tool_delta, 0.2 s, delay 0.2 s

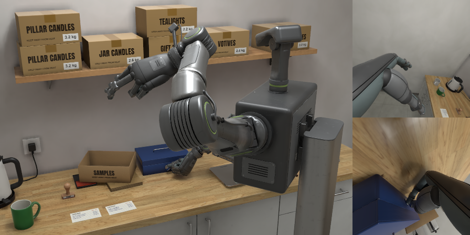R -41 992 1996, -85 24 47, -12 78 -62, 0, tips 9 50 146, 23 47 141, 8 53 75, -12 50 67, -26 49 61. L -138 333 1179, -48 73 49, 77 8 63, 114, tips 18 13 147, 28 -124 148, 8 -124 149, -12 -48 79, -26 -46 71. Camera 1029, 0 34 94, 100 1 0

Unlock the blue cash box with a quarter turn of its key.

R500501501t512531487i502492495m500500500r500501500l500500500 L501500501t500500500i499500500m500500500r500500500l501500500
